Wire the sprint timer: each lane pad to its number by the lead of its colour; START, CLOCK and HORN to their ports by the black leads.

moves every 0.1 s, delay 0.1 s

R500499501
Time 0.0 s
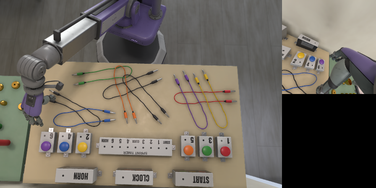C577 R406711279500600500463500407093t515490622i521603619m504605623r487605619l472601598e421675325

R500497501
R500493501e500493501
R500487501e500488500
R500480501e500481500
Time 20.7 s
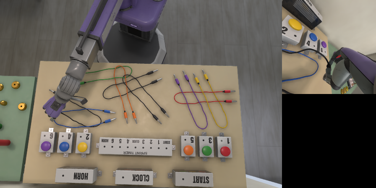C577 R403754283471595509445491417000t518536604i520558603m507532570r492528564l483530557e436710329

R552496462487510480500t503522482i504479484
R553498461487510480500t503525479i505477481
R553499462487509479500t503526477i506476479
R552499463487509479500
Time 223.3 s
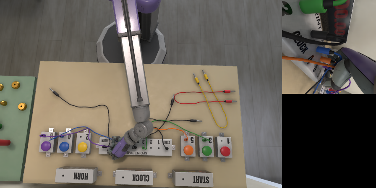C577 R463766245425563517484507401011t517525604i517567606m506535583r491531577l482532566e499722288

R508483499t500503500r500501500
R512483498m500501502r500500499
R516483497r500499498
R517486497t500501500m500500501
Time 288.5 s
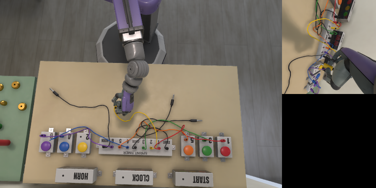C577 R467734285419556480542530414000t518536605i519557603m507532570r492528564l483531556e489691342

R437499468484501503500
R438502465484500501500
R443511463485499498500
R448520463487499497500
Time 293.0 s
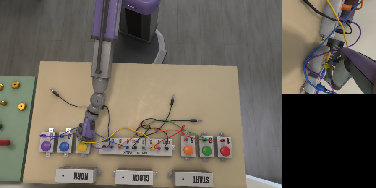C577 R424766255419547464540499408000t516536605i519557603m507532569r492529564l483531556e454729320

R498503501
R498505500
R498508500
R498509500
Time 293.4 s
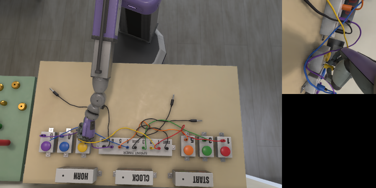C577 R424767255419547464540499408000t515537605i519557603m507532569r492529564l483531556e454730320

R498508500
R498507500
hold
hold
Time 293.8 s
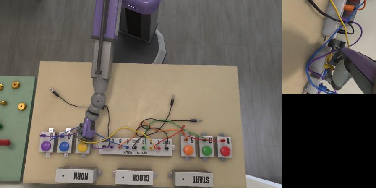C577 R423768255419547464540498408000t515537605i519558603m507532569r492529564l483531556e454731320

hold
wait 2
R499502500t507526478i507475478m500501502r500500501l500500502
R499500501t505514489i503486490m500500505r500500506l501499505
R499499501t503499498i500502500m499502510r500501506l500499509
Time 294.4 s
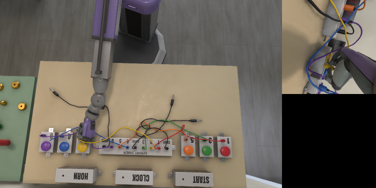C577 R424768255419547464540498408000t515537605i519558603m507532571r492529565l483531557e454731320

R499499501t502492500i499508502m499503514r499502511l500501512
Rt501491501i498509502
R500499501t501492501i498508502m500502507r499502506l500502506
R503497503t500498500i499503501r500501502
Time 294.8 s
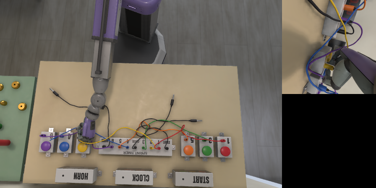C577 R423768255419547464540499408006t517529605i518566605m506535585r491531577l482531568e454731321

R507495504i500500501m500501502l500501502
R513491507t500501499i500499500
R517487508m500501500
R519483509
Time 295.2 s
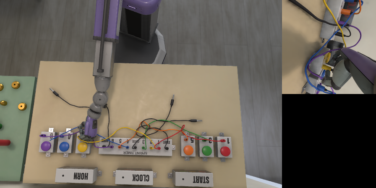C577 R427766257419547464540499408008t517528604i518567606m506536587r491532578l482532570e457729322

R516482508
R510487505
hold
hold
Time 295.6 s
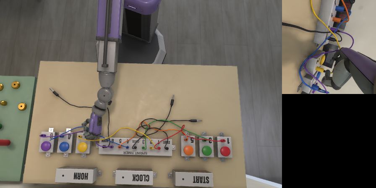C577 R433760259419547464540499408008t518529604i518567605m506536586r491532578l482532570e462724325

Ri500499499
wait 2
R503495509503501502500t500496500i500504500
R507491517506501504500t499494500i499508500
R512486527509501506500i499508500
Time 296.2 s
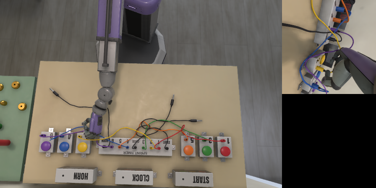C577 R433759261418546466539502408011t518527604i518568605m506537587r491532578l482532570e463723326

R516483534512502506500i499506500
R521482543517502505500
R527484548521501504500
R537487548524499501500i500498500
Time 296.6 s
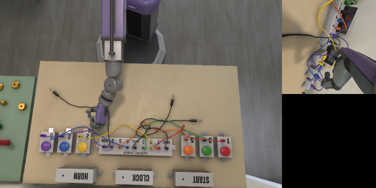C577 R440753276414545476537522409018t517523604i517576605m506537587r491532578l482532570e470714334

R547491543526498497500
R556498532527497492500
R563503522527495489500i500499500
R566507514525494485500
